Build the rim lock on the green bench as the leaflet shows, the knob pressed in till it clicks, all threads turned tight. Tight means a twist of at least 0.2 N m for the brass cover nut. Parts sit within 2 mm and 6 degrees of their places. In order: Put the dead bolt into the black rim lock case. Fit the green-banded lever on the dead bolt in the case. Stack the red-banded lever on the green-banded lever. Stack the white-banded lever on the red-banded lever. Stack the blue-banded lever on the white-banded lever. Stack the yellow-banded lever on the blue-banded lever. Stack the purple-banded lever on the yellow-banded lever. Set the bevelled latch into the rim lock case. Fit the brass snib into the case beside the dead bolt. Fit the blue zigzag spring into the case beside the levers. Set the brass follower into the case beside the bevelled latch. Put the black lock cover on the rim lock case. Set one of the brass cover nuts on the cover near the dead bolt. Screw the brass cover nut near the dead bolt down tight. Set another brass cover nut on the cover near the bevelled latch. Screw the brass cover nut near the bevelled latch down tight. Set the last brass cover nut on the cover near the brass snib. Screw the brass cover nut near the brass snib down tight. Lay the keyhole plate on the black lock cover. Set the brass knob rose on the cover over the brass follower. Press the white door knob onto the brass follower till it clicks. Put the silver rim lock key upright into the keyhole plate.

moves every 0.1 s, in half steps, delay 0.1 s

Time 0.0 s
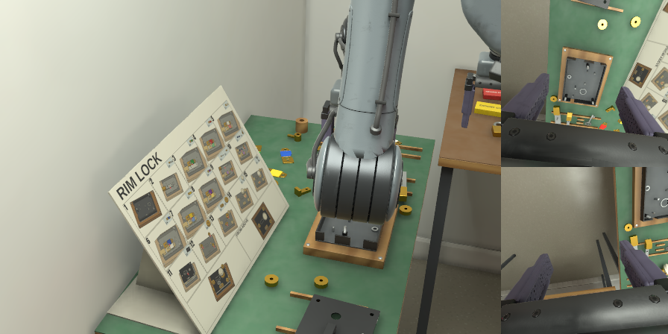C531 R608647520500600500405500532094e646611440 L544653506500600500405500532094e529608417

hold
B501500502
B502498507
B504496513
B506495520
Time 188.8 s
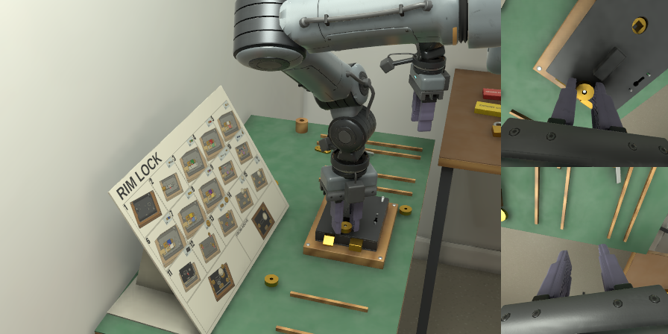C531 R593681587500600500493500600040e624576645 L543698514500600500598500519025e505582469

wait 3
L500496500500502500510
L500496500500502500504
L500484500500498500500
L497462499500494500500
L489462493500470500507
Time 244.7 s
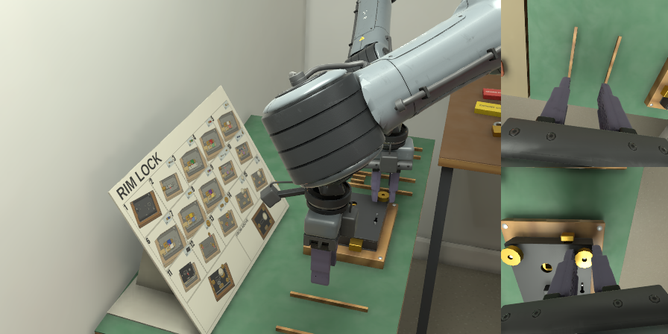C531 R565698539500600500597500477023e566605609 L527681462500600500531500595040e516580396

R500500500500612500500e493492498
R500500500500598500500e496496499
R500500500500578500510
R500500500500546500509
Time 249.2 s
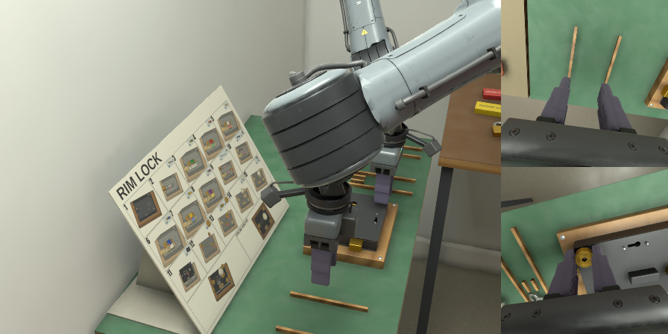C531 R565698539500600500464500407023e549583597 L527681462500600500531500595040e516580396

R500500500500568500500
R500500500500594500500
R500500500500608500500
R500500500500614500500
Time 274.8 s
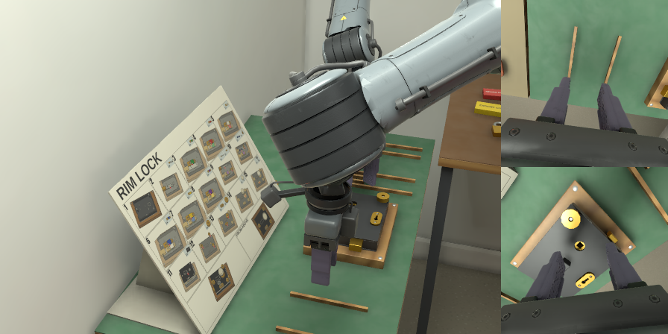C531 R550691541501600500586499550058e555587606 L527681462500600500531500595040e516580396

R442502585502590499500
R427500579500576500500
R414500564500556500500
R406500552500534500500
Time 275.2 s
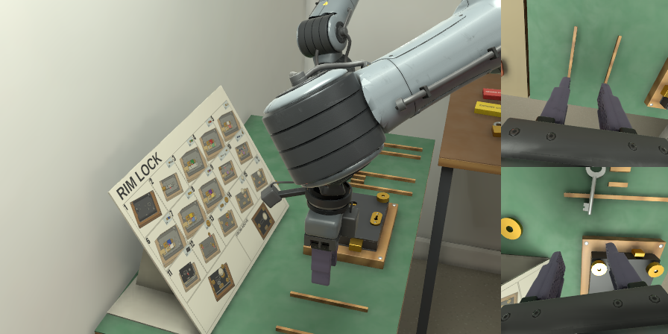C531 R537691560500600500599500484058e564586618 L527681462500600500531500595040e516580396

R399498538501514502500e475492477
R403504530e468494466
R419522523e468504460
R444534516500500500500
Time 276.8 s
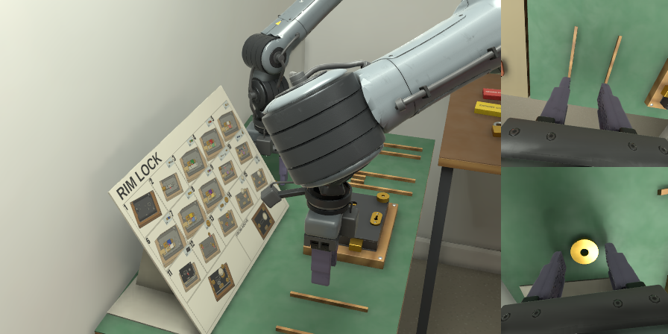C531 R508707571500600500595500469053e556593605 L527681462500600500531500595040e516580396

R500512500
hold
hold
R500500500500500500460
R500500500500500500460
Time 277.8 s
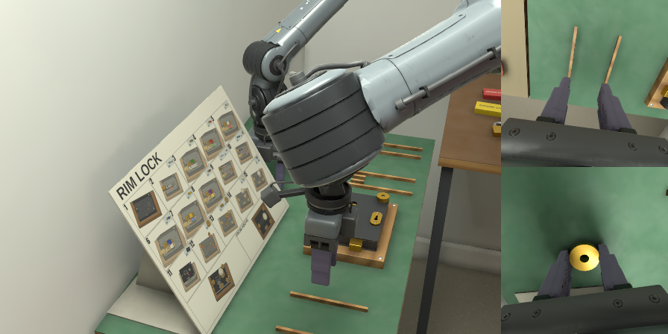C531 R508710571500600500595500469039e556595603 L527681462500600500531500595040e516580396

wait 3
R500476500
R502450499
R506430500500498500500
R520422496500494500500e508450537
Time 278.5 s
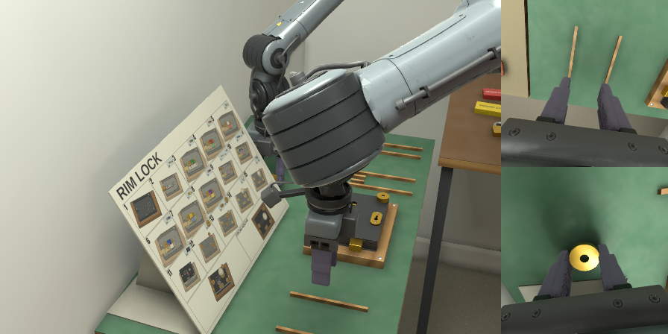C531 R508704571500600500595500469039e557592606 L527681462500600500531500595040e516580396

R550436486500486500500e516454541
R582460473500478500500
R599482461499472498500
R599496450501470497500
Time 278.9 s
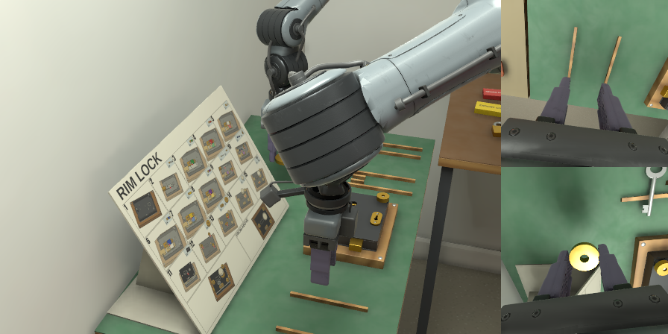C531 R518691568499600500598501479039e561584615 L526681462500600500531500595040e516580396

R588500435502470499500
R579500419500472500500e481512475
R568500412499474498500e469514458
R560502413499474498500e465520446
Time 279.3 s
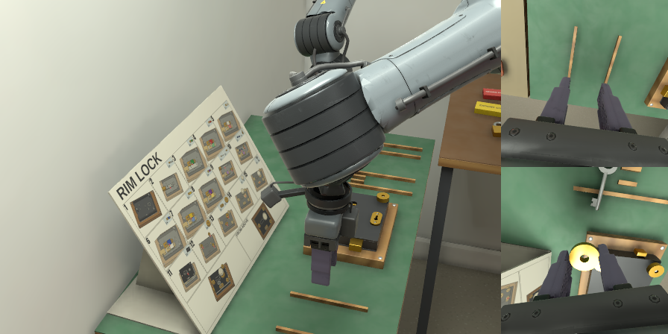C531 R539690554499600501600501502039e561586614 L527681462500600500531500595040e516580396

R546512430500480500500
R531524454500488500500
R516530478
R504530494
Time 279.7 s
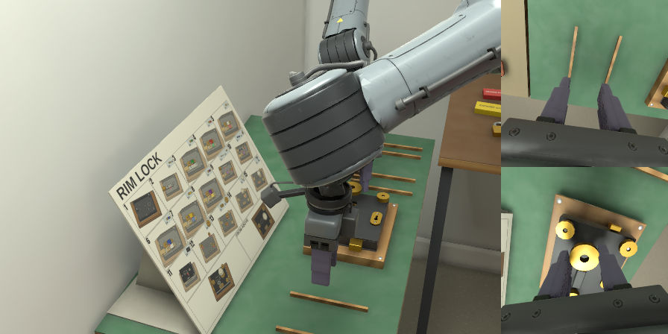C531 R549693538500600501599500517039e555591604 L527681462500600500531500595040e516580396

R498518501
R498506501
hold
hold
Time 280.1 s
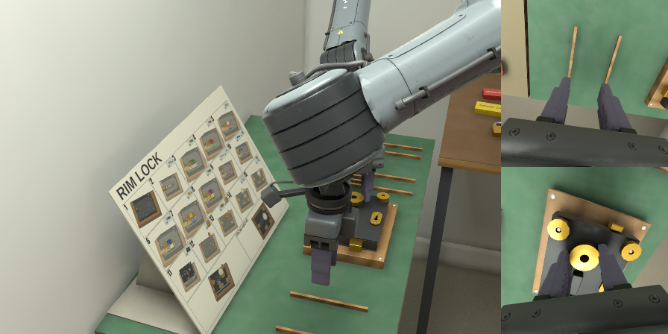C531 R550697537500600500598500517039e555594603 L527681462500600500531500595040e516580396

R500502500
R498504501
R498506501500502500500
R500504500
R500504500
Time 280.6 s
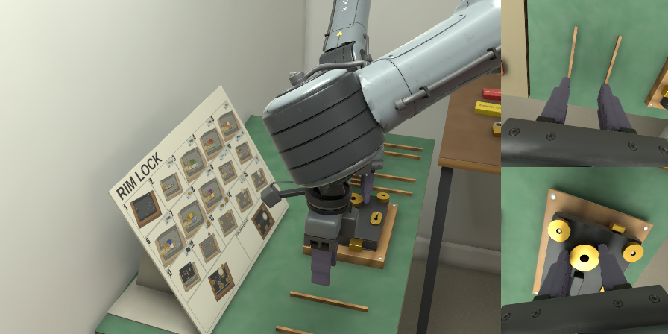C531 R549698538500600500599500517039e555594602 L527681462500600500531500595040e516580396

R500504500
R500504500
hold
R500502500
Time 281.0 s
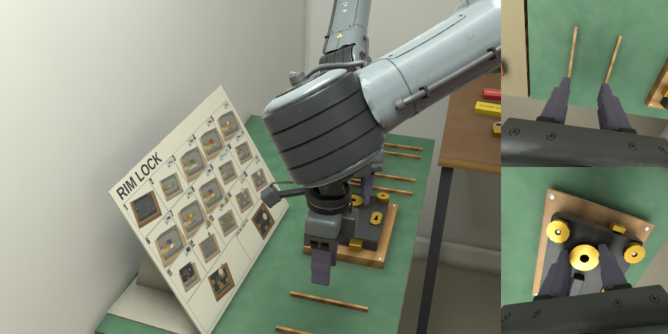C531 R549699538500600500599500517039e556595602 L527681462500600500531500595040e516580396

hold
hold
R500500500
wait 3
R500500500500500500510
R500500500500500500504
hold
hold
R500490500
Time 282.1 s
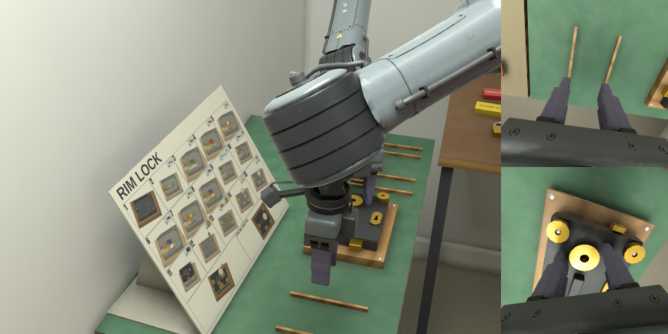C531 R549699538500600500599500516046e556595602 L527681462500600500531500595040e516580396

R501468502
R501456523501514496525
R506468568504548488500
R510484606509572482500
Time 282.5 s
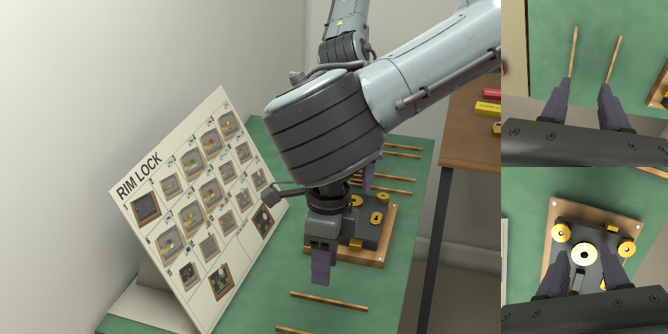C531 R550692541503600501600497507043e556592605 L527681462500600500531500595040e516580396

R513494622512582479500e553482571
R513498622515584480500e550478561
R511500621519584481500e537470547
R511500623523582482500e532470538
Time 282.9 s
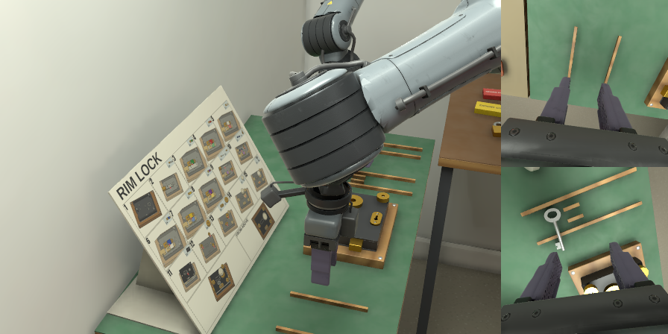C531 R553691568519598504583486446068e567587620 L527681462500600500531500595040e516580396

R511498623526582483500e525468530
R511502616528576482500e515476518
R509516604528566484500e509498508
R507528578523550488500e504514499
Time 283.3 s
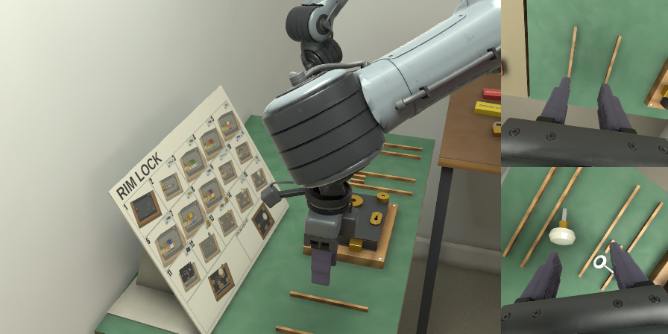C531 R555691595536593507535493406068e572581627 L527681462500600500531500595040e516580396

R504536537511524494500
R501534508504506499500
hold
R499504498
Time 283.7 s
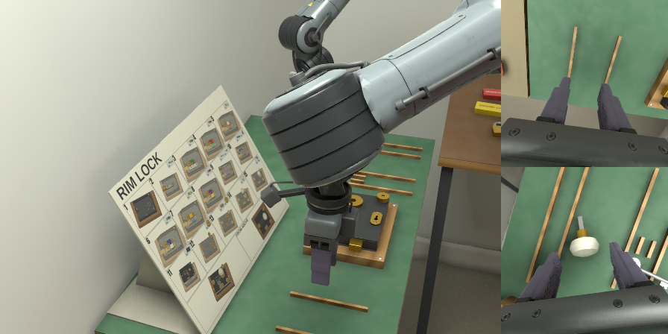C531 R556698602541591507518500402068e572585626 L527681462500600500531500595040e516580396

R498500501
hold
R502506499499500503496
R507518502
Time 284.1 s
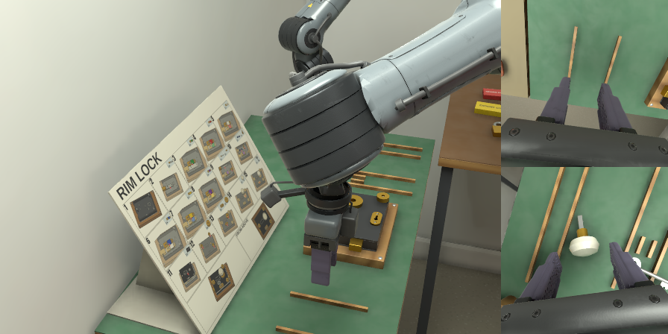C531 R555699602540591507518500402068e572586625 L527681462500600500531500595040e516580396

R514528504
R514532504501498502500
R511530503
R511526503500500500500
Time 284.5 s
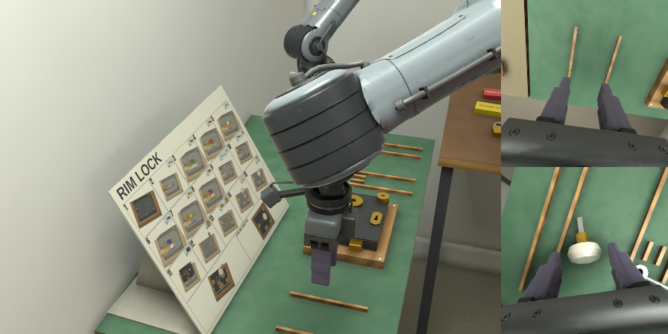C531 R558705603539592508519500402064e574588626 L527681462500600500531500595040e516580396

R509518501
R504508501
hold
R500500500500500500460
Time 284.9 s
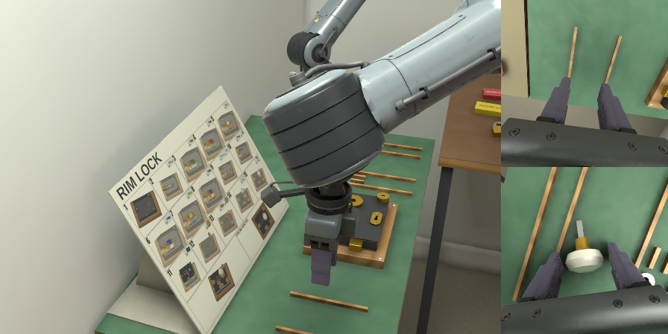C531 R559708603539592507518500402064e574591625 L527681462500600500531500595040e516580396

R500500500500500500460
R500500500500500500460
hold
R500500500500500500460
R500500500500500500490
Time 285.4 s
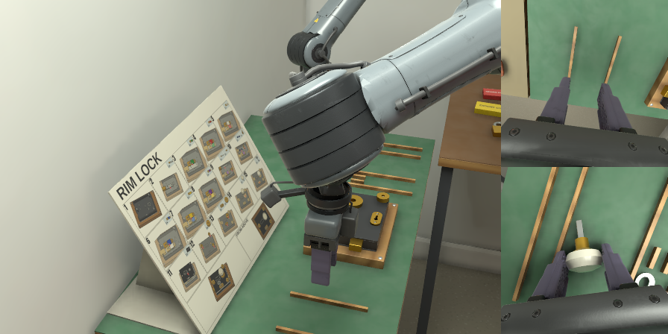C531 R559708603539592507518500402047e574591625 L527681462500600500531500595040e516580396

R500500500500500500490
R500500500500500500490
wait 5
R500476500
R500450500
R499428503e509454522
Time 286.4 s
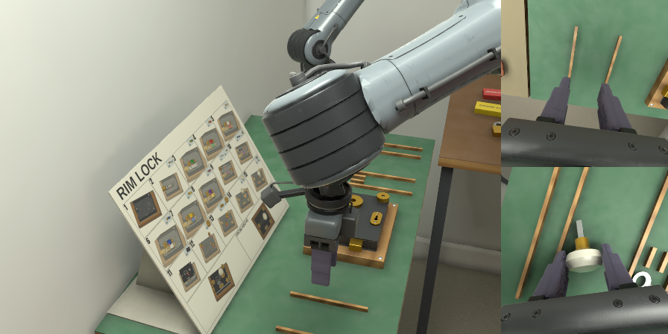C531 R560704603539592507518500402047e575590626 L527681462500600500531500595040e516580396

R497414499498500501500e512448523
R496412482491494503500e521448527
R494422462482486508500e521440525
R491450427465472520500e532458525
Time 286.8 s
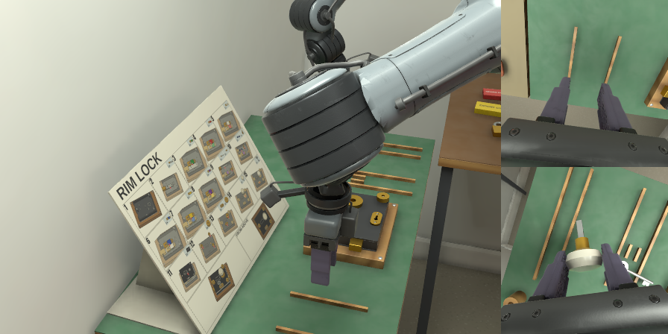C531 R559686600536593504522496403047e579579632 L527681462500600500531500595040e516580396

R484476394449460530500e549492528
R483492379445456537500e555514526
R481496378445454544500e551520521
R478496377449454551500e545526515
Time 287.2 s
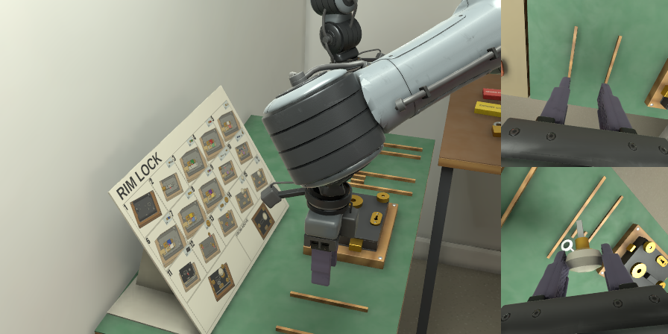C531 R556681577516596477554472420047e587575637 L527681462500600500531500595040e516580396

R478496377452456554500e539532510
R480496376456458559500e533540504
R479496380459460562500e525546498
R482498396466466556500e515548493
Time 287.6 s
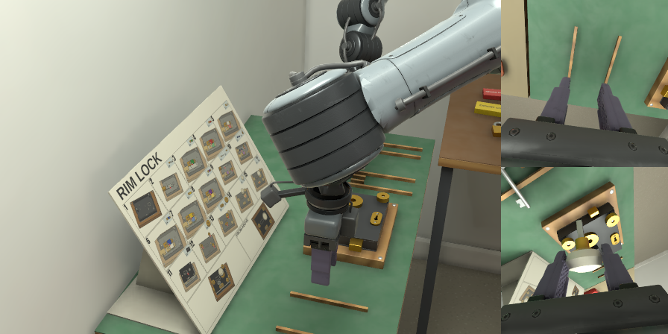C531 R551680550491584446587480454047e595581639 L527681462500600500531500595040e516580396

R487504418475476546500e504546488
R493518454486488528500e500538487
R497528484494496513500e497524491
R497520499e498512494
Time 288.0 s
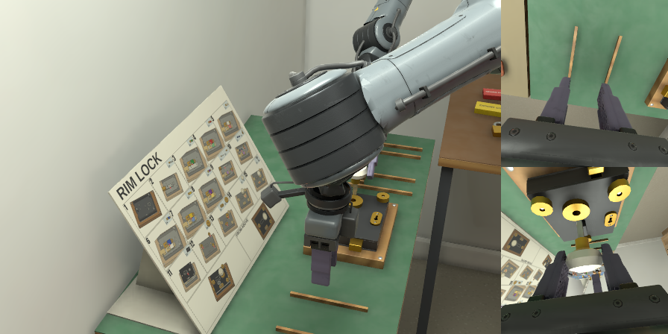C531 R549682535479570431595500470047e596591637 L527681462500600500531500595040e516580396

R501508502500500500500
hold
hold
hold
R498502501500504500500
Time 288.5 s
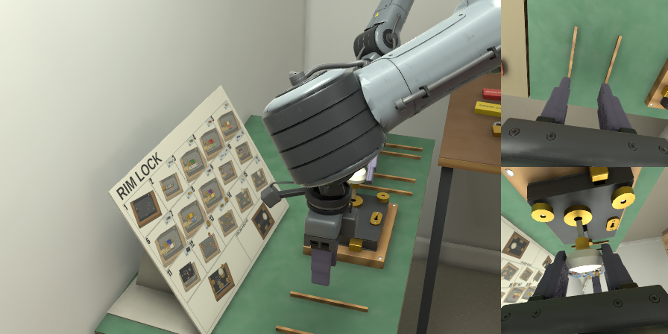C531 R549684535478569431595500470047e596592636 L527681462500600500531500595040e516580396

R498506501500506500500
R500506500
R500504500
R500504500
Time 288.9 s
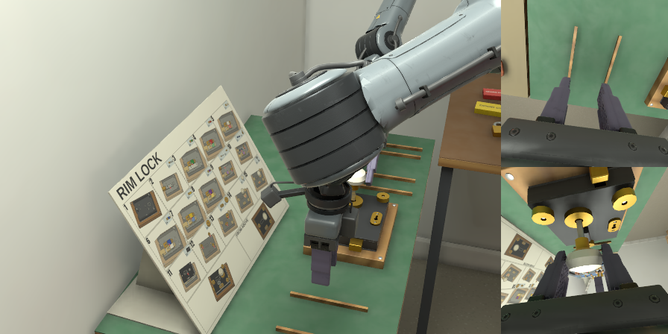C531 R549685535476569432595500468047e597593636 L527681462500600500531500595040e516580396

R500504500
R500506500
R500510500
R500510500
